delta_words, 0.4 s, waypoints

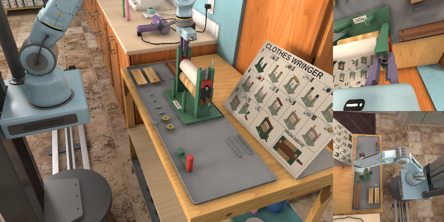R 69 427 1036, 0 100 0, -33 0 94, 17. Base. Camera 644, 0 58 81, 100 -1 0

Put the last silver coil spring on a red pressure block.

R down 1 open 10 B500500500
